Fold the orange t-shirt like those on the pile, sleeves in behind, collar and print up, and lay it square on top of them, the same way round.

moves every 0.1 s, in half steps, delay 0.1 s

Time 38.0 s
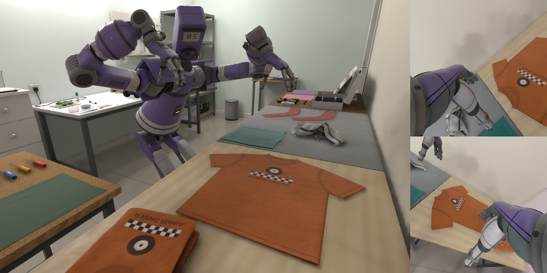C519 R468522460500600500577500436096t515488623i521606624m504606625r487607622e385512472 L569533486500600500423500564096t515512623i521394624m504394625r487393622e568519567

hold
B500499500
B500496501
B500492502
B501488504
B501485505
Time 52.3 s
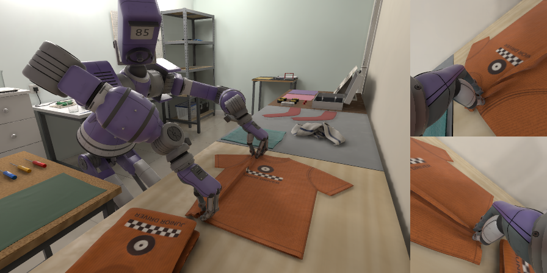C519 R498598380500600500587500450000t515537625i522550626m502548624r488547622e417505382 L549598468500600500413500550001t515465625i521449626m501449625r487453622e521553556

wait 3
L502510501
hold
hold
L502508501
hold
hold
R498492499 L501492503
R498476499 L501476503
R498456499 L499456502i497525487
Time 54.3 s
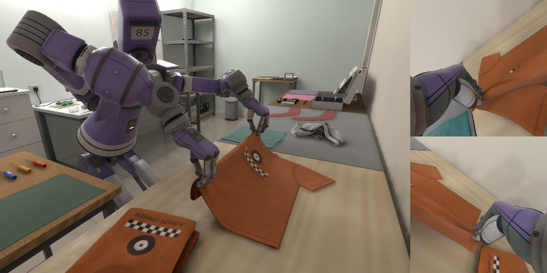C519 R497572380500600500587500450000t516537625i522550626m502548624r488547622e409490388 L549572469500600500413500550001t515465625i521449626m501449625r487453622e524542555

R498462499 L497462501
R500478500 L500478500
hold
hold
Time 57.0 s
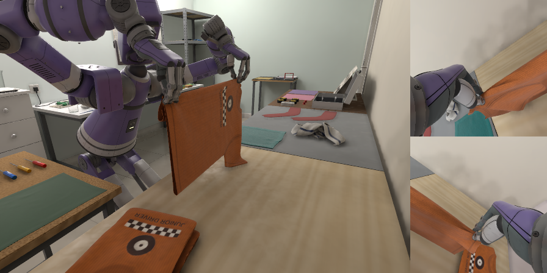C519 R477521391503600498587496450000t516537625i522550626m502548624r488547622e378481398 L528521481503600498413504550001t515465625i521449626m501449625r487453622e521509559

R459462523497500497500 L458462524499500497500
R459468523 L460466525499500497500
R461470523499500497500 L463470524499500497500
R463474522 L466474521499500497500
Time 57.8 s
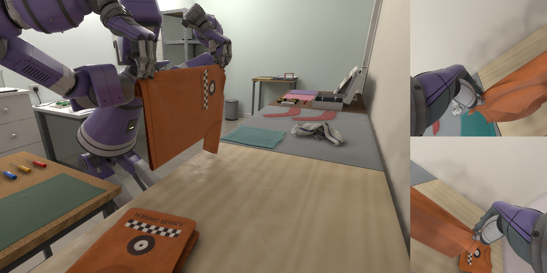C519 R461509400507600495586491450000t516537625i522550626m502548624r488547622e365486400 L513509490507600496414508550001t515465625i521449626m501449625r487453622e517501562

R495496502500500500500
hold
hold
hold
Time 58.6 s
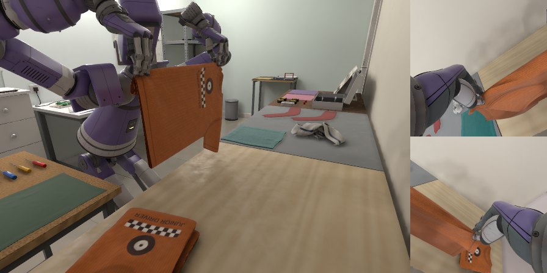C519 R460508401507600495586491450000t516537625i522550626m502548624r488547622e365486400 L511508490507600496414509550001t515465625i521449626m501449625r487453622e517501562

hold
hold
hold
hold
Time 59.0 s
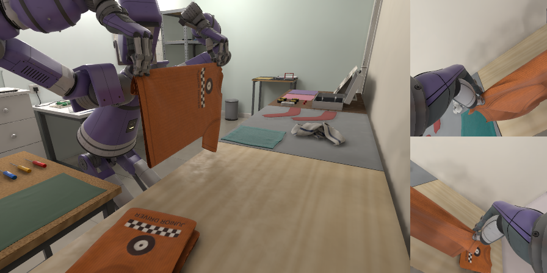C519 R460508401507600495586491450000t516537625i522550626m502548624r488547622e365486400 L511508490507600496414509550001t515465625i521449626m501449625r487453622e517501562

hold
hold
hold
hold
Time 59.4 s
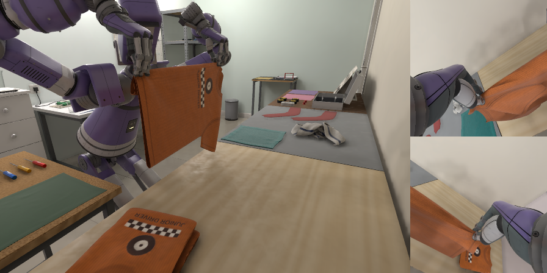C519 R460508401507600495586491450000t516537625i522550626m502548624r488547622e365486400 L511508490507600496414509550001t515465625i521449626m501449625r487453622e517501562

hold
hold
hold
hold
hold
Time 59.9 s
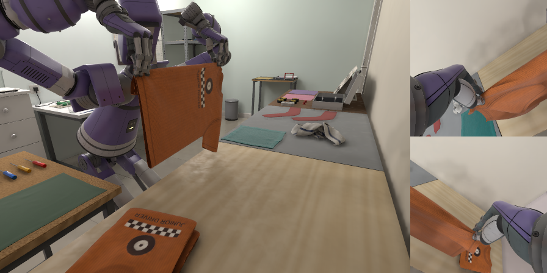C519 R460508401507600495586491450000t516537625i522550626m502548624r488547622e365486400 L511508490507600496414509550001t515465625i521449626m501449625r487453622e517501562

hold
hold
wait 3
Re511518478
Re519534462
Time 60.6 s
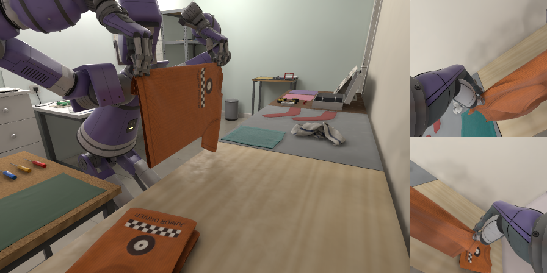C519 R460508401507600495586491450000t516537625i522550626m502548624r488547622e366487399 L511508490507600496414509550001t515465625i521449626m501449625r487453622e517501562

Re525538458
Re525534465
Re523530468
Re524528473
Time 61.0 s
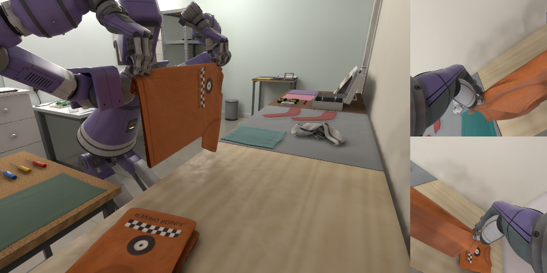C519 R460508401508600495586491450000t516537625i522550626m502548624r488547622e371494391 L511508490507600496414509550001t515465625i521449626m501449625r487453622e517501562

Re522526476
Re523524479
Re521522480
Re520520482
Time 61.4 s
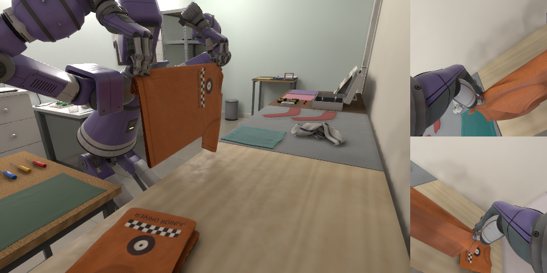C519 R460508401508600495586491450000t516537625i522550626m502548624r488547622e375498388 L511508490507600496414508550001t515465625i521449626m501449625r487453622e517501562

Re522520483
Re521520485
hold
hold
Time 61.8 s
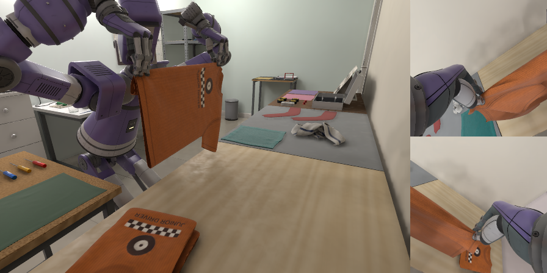C519 R460508401508600495586491450000t516537625i522550626m502548624r488547622e380503384 L511508490507600496414508550001t515465625i521449626m501449625r487453622e517501562

hold
hold
hold
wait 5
R501512498 L503512499
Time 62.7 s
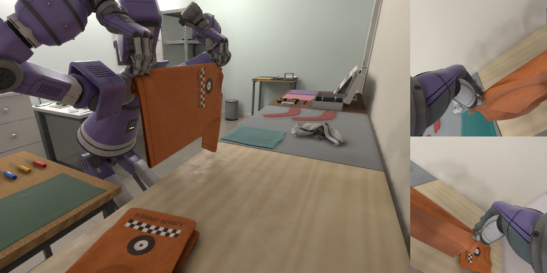C519 R460508401507600495586491450000t516537625i522550626m502548624r488547622e380503384 L511508490507600496414509550001t515465625i521449626m501449625r487453622e517501562

R503524499 L503524499
R505532498 L503532497
R506532496 L506532496
R506532496 L509532495
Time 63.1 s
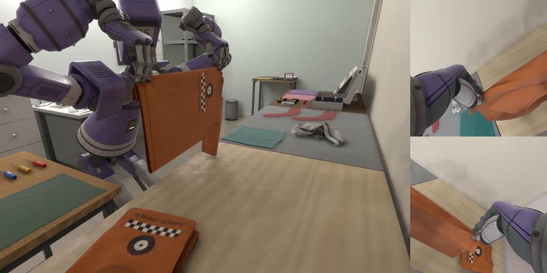C519 R461514401507600495586491450000t516537625i522550626m502548624r488547622e378505383 L512514490507600496414509550001t515465625i521449626m501449625r487453622e518504563

R509532495 L511532494e502514512
R514532492 L514530492
R519530490 L519530490501500498500
R525530486 L523530485
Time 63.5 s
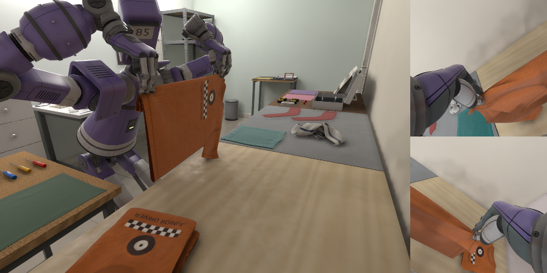C519 R464520399507600495586491450000t516537625i522550626m502548624r488547622e378508383 L515520488508600496414509550001t515465625i521449626m501449625r487453622e519507564

R531530482 L529530481
R535530477 L536530480
R539530477 L540530479
R542530476e523508492 L542532476
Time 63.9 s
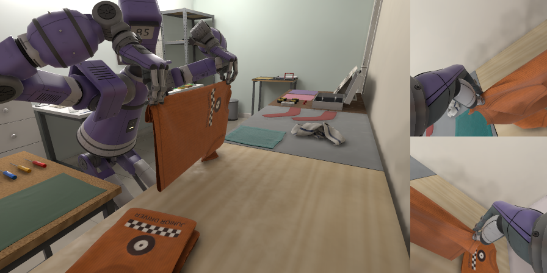C519 R471527395507600496586492450000t516537625i522550626m502548624r488547622e381508382 L522527484508600496414509550001t515465625i521449626m501449625r487453622e520512564

R542532476 L542532476498500499500
R540534475 L542534476
R539534477 L539536477
R539538477 L539538477
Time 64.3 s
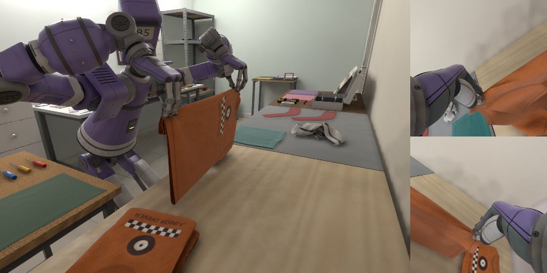C519 R478533391507600496586492450000t516537625i522550626m502548624r488547622e385509381 L530533480508600496414509550001t515465625i521449626m501449625r487453622e521516562

R539538477 L539538477
R540540475 L541540477
R542542476 L542542476
R542540476 L542540476
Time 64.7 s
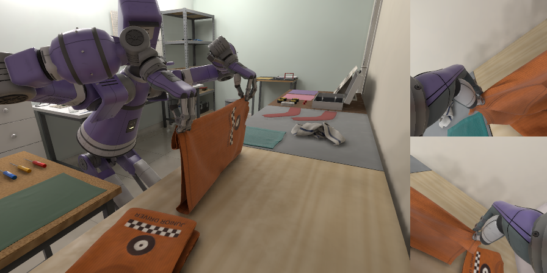C519 R488542385507600496586492450000t516537625i522550626m502548624r488547622e391509379 L540542474508600496414509550001t515465625i521449626m501449625r487453622e523522560

R540542475 L540542475e504514489
R540542475 L542542476
R542542476 L542542476
R542542476 L541542477
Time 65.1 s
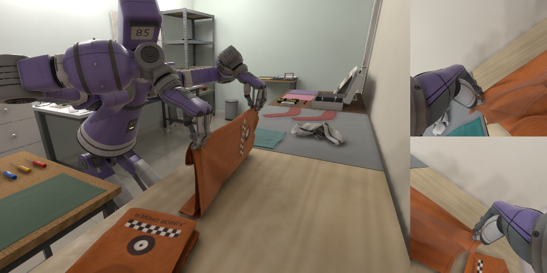C519 R497551380507600496586492450000t516537625i522550626m502548624r488547622e398510379 L549551469508600496414509550001t515465625i521449626m501449625r487453622e524525557

R542542476e534512496 L541542477
R539542477e534516496 L542542476
R542544476 L542544476
R542544476 L539542477
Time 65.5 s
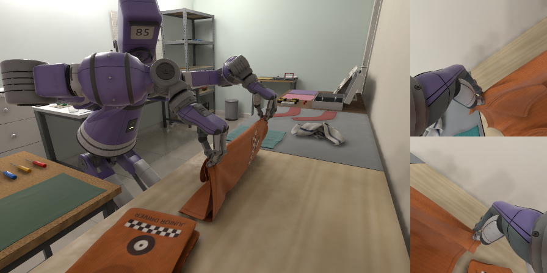C519 R506560375507600496586492450000t516537625i522550626m502548624r488547622e406512378 L557560464508600496414509550001t515465625i521449626m501449625r487453622e525529553

R539542477 L539542477
R537540476499500497500 L539542477
R537542476 L539542477
R537542478 L537540478
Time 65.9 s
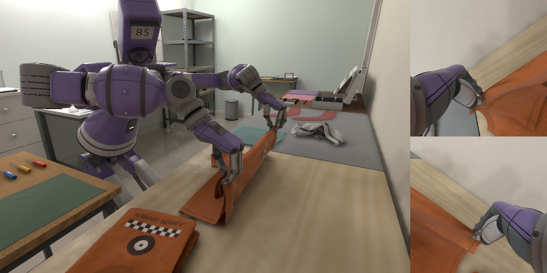C519 R514569370508600495586491450000t516537625i522550626m502548624r488547622e414514379 L565569459508600496414509550001t515465625i521449626m501449625r487453622e526533547

R537542478 L536542480499500497500
R536538480 L536540480
R533536481499500497500e533522504 L533538481
R533536481e533526504 L533536481
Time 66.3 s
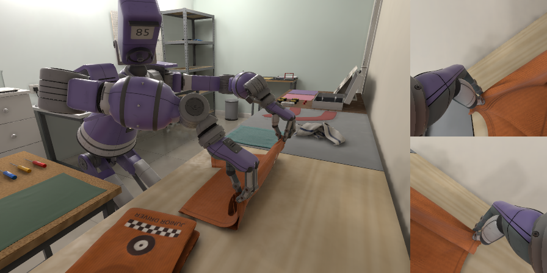C519 R522577366508600495586491450000t516537625i522550626m502548624r488547622e422518380 L573577455508600495414510550001t515465625i521449626m501449625r487453622e526537542

R531536480 L533536481
R531534482 L531534482
R531530482 L531530482499500497500
R529530481 L528530483
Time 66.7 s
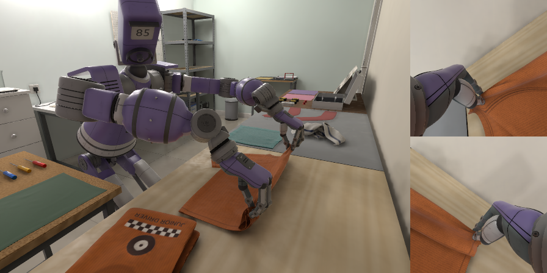C519 R527584362509600495586490450000t516537625i522550626m502548624r488547622e428521382 L579584451509600495414510550001t515465625i521449626m501449625r487453622e526539537

R526530482498500499500 L528528483
R526526484 L527524485499500497500
R527524487499500497500 L525524486
R525522486 L523524485
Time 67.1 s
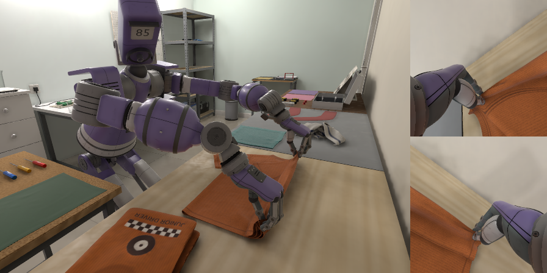C519 R534590359509599495586489451000t516537625i522550626m502548624r488547622e436526385 L585590448510599495414511550001t515465625i521449626m501449625r487453622e525542530

R523520485499500497500 L522522487498500499500
R522518487e521532512 L521518489499500497500
R520516488e515538512 L519516490
R510512491498500499500 L511510494
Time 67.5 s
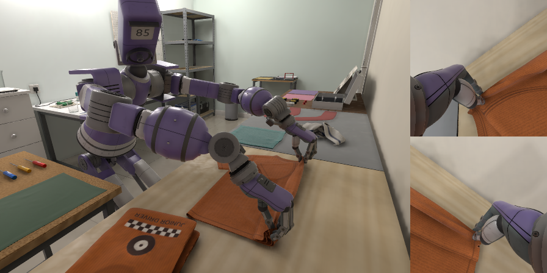C519 R538594356510599494586488451000t516537625i522550626m502548624r488547622e440530387 L589594445511599494414512550001t515465625i521449626m501449625r487453622e525544526

L503504497498500499500
R500500500
hold
hold
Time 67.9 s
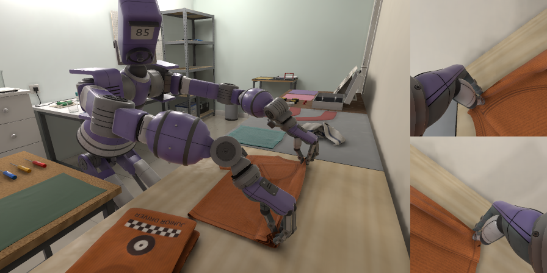C519 R539595356511599494586488451000t516537625i522550626m502548624r488547622e442533388 L590595445511599494414513550001t515465625i521449626m501449625r487453622e524544524

R503500499499500497500 L503500499499500497500
R505498498498500495500t503531485i497482491m502496497r499504500 L506498496497500497500t504467484i498519491m503507496r499496500
R506500496498500495500t501508496i499504500m501509501r498515501 L508498497498500495500t501490495i500499499m502493499r499482502
R506500496498500495500t500485500i499519501m500524502r499524502 L506500496498500495500t500514500i500482501m501483500r499471502
R506500496498502495500t500478500i499522500m501522501r500524500 L506500496498500495500t500521500i499478500m501480500r501476499
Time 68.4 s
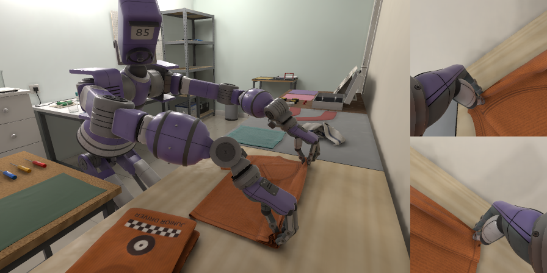C519 R540595355514599492586484451000t515539623i522555626m503554625r486557623e442534388 L592594444514599492415516550003t515463624i521446626m503444625r486442623e524545524

R508500497496502494500t499476501i499519499m502515500r502514498 L506500496498500495500t500523501i499480499m501484500
R508500497496500494500t499489500m501509499r501507498 L506498496496500494500t500510500i500489499m501489500
R507500498498500495500t500497500i500504499m500505500e498512499 L506500496496500494500t500502500m500495500
R506498496498500495500 L508500497
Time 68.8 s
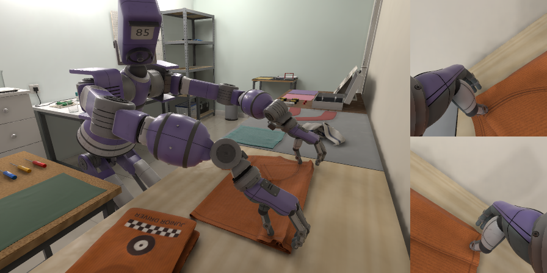C519 R542594354517598490585480451045t515516624i521576626m504575625r487576621e442535388 L593594443518598490415520549046t515485625i521424626m504424625r487423622e524546524

R506500496498500495500 L508500497497500497500t500499500
R507498494496500494500 L507498494496500494500
R506500496496500494500 L506498496496500494500
R506500496498500495500e497510501 L506498496498500495500
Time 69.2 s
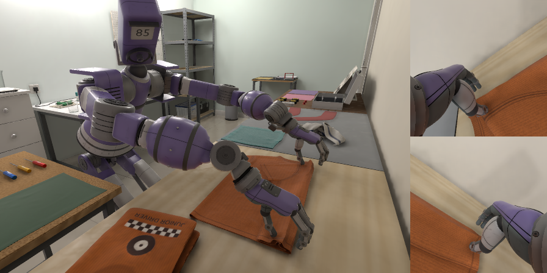C519 R543594353521597488584475451045t515516624i521577625m504577625r487577621e441536388 L595594442521597488416524549046t515484625i521423626m504423625r488423622e524546524

R506500496498500495500e500518500 L506500496498500495500
R506500496498500495500e500516500 L506500496498500495500
R506500496498500495500e497512501 L506500496497500497500
R505500498497500497500 L505498498497500497500
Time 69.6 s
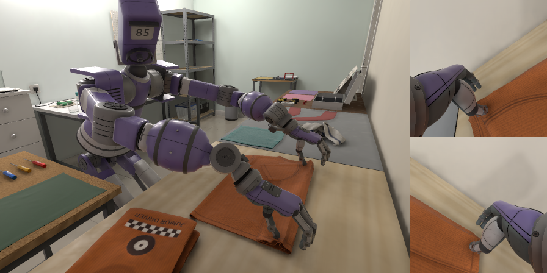C519 R544594352525596486583472452045t515516624i521577625m504577625r487577621e441539388 L596594441524596486417528548046t515484625i521423626m504423625r488423622e524547523

hold
hold
hold
R497486501501500503500t500506500i500496500m500495500r500495500 L497488501501500503500t500495500i500506500m500505500r500505500
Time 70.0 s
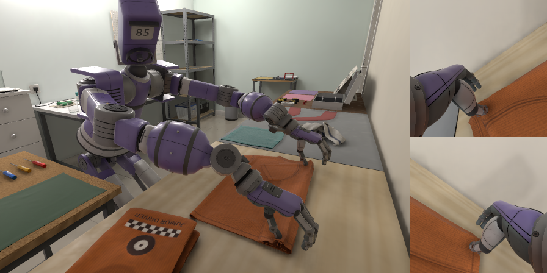C519 R545594352526595485583470452045t515516624i521577625m504577625r487577621e441539388 L597594441525596485417529548046t515484625i521423626m504423625r488423622e524547523

R497472503503500503500e500470496 L497476501503500503500
R494462504504500506500t500505500i500495500m500495500r500495500 L495464502502500505500t500495500i500506500m500505500r500505500
R491462505504500506500t500504500i500496500m500495500r500495500 L490464505504500506500t500495500i500505500m500505500r500505500
R489468506503500508500t500503500i500496500m500495500r500496500 L487466506504500506500t500496500m500505500r500504500
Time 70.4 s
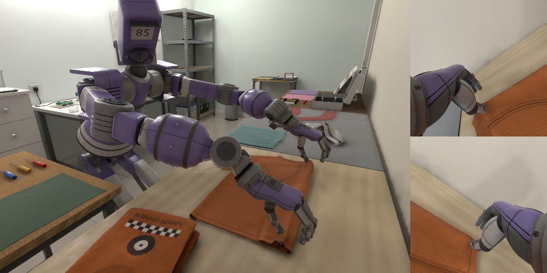C519 R544588353523597487584474452034t515522624i521572625m504571625r487572621e441533387 L596589442523596487416526548034t515478625i521430626m504429625r488428622e524543524

R484472507503500508500t500503500i500496500m500497500 L482470508504500506500i500503499m500501500r500503500
R480478512503500508500t500506499i500496499m500498499 L470474510503500508500t500490497i500507498m500503499
R474480516504500506500t500501500i500499500m500499500 L460474514505500509500t500497499i500502500m500501500
R466484521506500507500t500504500i500498500m500498500 L443476519505500509500t500494499i500503500m500502500
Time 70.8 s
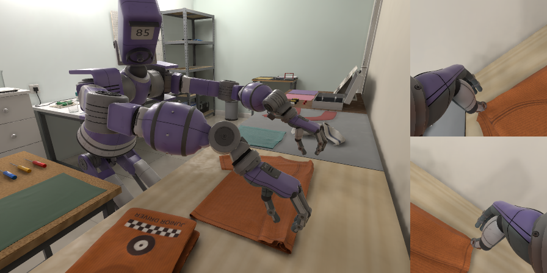C519 R540583355518598489585479451024t515527624i521567625m504567625r487568621e437529385 L590583443518598489415521549021t515471623i521436624m504433625r488432622e526540528

R459486523505500509500t501510498i500495499m500497499e462486483 L429480522505500509500t500504502i500496501m500499501
R453488527505500509500t500499500i500500501m500501500e458488481 L415482525505500509500t500504501
R450488528505500509500i500502501e455488482 L408484526505500509500
R445490530505500509500 L403488529505500509500i500499500
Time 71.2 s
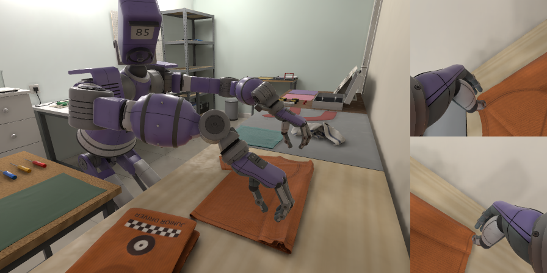C519 R531580360513599493586485450020t516531623i521565625m504566625r487568621e428526381 L575578448513599493414515549026t515473624i521433625m504432626r488432622e526538538

R445494530505500509500 L404490527505500509500
R447500531505500509500 L409496524505500509500
R447502531503500508500 L411502523505500509500
R445504532504500506500e451498489 L412508521503500508500
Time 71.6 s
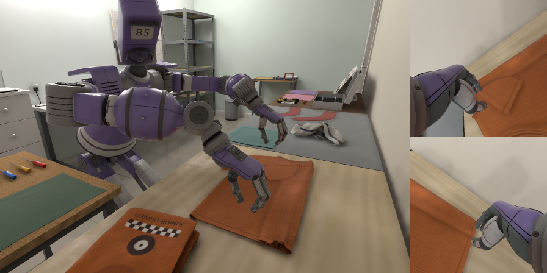C519 R521579366508600495586491450025t515527624i521567626m504567625r487568621e421524379 L557577453509600496414510550027t515474624i521433625m504432626r488432622e526537543

R443508531504500506500e452506490 L413512520503500508500
R445512530504500506500 L415516520503500508500
R450514530504500506500 L422518519504500506500
R453514527504500506500 L429520517504500506500
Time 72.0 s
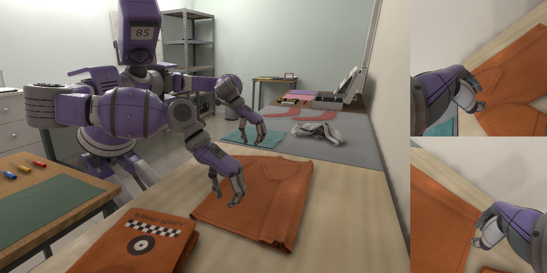C519 R509581372504600498586495450025t515527624i521567626m504567625r487568621e411524377 L539579458504600498413505550027t515474624i521433625m504432626r488432622e526538546

R456516524504500506500 L436520516504500506500
R462520521 L444522517
R469522520 L453524516501500503500
R473524515 L460530514
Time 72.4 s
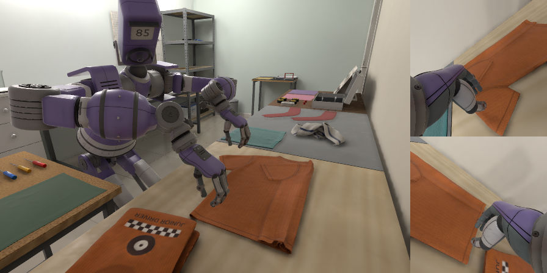C519 R499585378501600500586499450025t515527624i521567626m504567625r487568621e403525376 L524584462501600500413501550027t515474624i521433625m504432626r488432622e526541547

R475528514 L465534512
R480530512 L472534511
R486526509 L477528508
R491516505 L487518506
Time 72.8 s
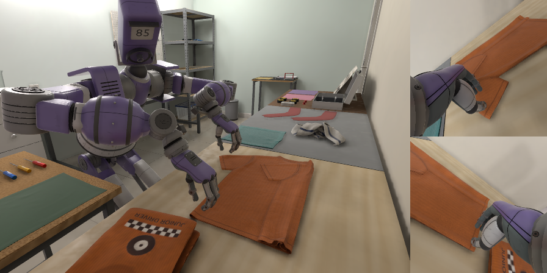C519 R495590380501600500586499450025t515527624i521567626m504567625r487568621e401526376 L518589464500600500413500549027t515474624i521433625m504432626r488432622e525544547

Re500506500
Le500494500
Re502506501 L500500500
hold
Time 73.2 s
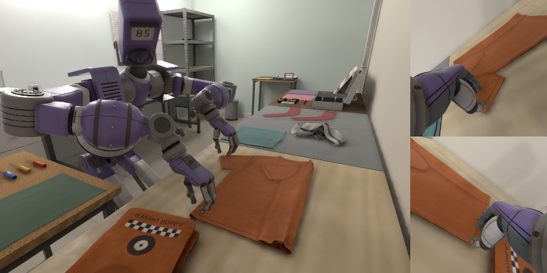C519 R494591381501600500586499450025t515527624i521567626m504567625r487568621e400527376 L516591465500600500413500549027t515474624i521433625m504432626r488432622e525545547

R498502499
hold
R502504501 L502504501
R503508499499498502500 L503508503
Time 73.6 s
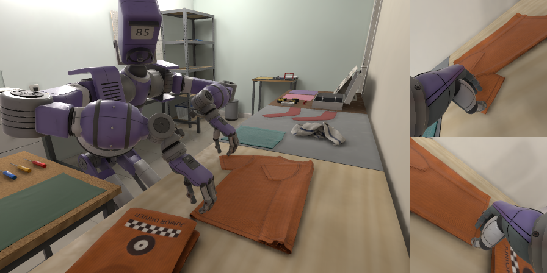C519 R493592381500600500586500450025t515527624i521567626m504567625r487568621e400528376 L516592465500600500413500549027t515474624i521433625m504432626r488432622e525545547

R503512499 L503512503
R503512497 L503512503500502500500
R503512497 L504512501
R503512499e504494500 L504510501
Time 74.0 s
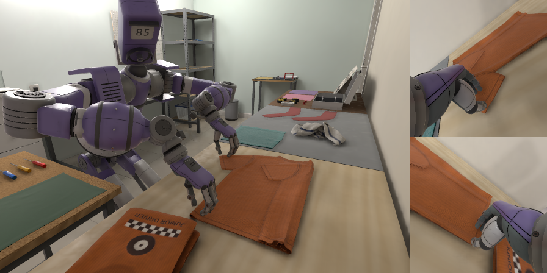C519 R494594381500600500587500450025t515527624i521567626m504567625r487568621e401528376 L517594465500600500414500550027t515474624i521433625m504432626r488432622e524546548

R503512499e506494500 L503510503
R505510498e506498500 L503510503
R503508499e506500500 L503508503
Re504496500 L502506501
